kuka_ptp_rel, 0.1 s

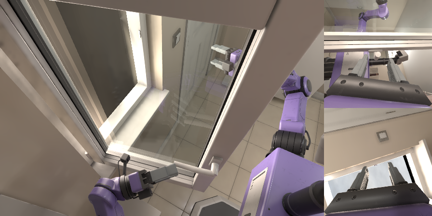R joints 154 90 71 134 20 106 117, 459 -409 1350, 88 -40 -26, -21 16 -96, 56. L joints 69 41 133 92 25 -107 -127, 394 93 1313, -69 -72 13, -4 21 98, 56. Torso joints 782. Camera 327 265 1901, 29 -49 -82, -87 -49 -1

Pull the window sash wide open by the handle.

R: PTP_REL {A1 0.03, A2 0.06, A3 0.03, A4 0.04, A5 0.00, A6 0.04, A7 -0.06}
L: PTP_REL {A1 1.01, A2 -0.79, A3 -0.47, A4 -3.81, A5 2.33, A6 -4.10, A7 2.06}
